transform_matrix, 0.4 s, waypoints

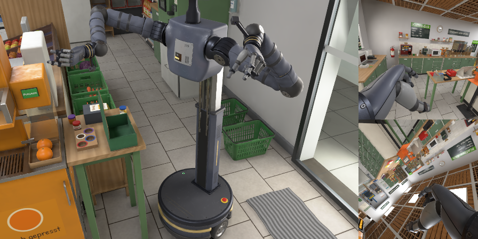R 681 -235 536, 81 -54 23, 57 81 -14, 53, tips 15 -2 125, 15 89 125, 6 43 74, -10 40 66, -21 39 59. L 384 508 585, 76 -4 -64, -33 -89 -32, 54, tips 15 2 125, 15 -89 125, 6 -44 75, -10 -40 66, -22 -39 60. Base. Camera 1190 1035 1017, -60 -60 -54, -70 71 -1
right matrix: 0.108 0.573 0.813 0.681 -0.244 0.808 -0.537 -0.235 -0.964 -0.141 0.227 0.536; gripper: 0.053; thumb: 0.015 -0.002 0.125; index: 0.015 0.089 0.125; middle: 0.006 0.043 0.074; ring: -0.010 0.040 0.066; little: -0.021 0.039 0.059
left matrix: 0.558 -0.326 0.763 0.384 -0.457 -0.888 -0.044 0.508 0.692 -0.324 -0.645 0.585; gripper: 0.054; thumb: 0.015 0.002 0.125; index: 0.015 -0.089 0.125; middle: 0.006 -0.044 0.075; ring: -0.010 -0.040 0.066; little: -0.022 -0.039 0.060
base: 0.000 0.000 0.000

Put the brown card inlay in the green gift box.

right matrix: -0.141 0.622 0.770 0.700 -0.078 0.769 -0.635 -0.216 -0.987 -0.150 -0.060 0.552; gripper: 0.034; thumb: 0.015 0.010 0.125; index: 0.016 0.080 0.125; ring: -0.010 0.040 0.065; little: -0.021 0.040 0.059
left matrix: 0.409 -0.557 0.723 0.399 -0.501 -0.799 -0.332 0.506 0.763 -0.227 -0.606 0.543; gripper: 0.033; thumb: 0.015 -0.011 0.125; index: 0.015 -0.078 0.125; middle: 0.006 -0.044 0.074; ring: -0.010 -0.041 0.066; little: -0.021 -0.039 0.060
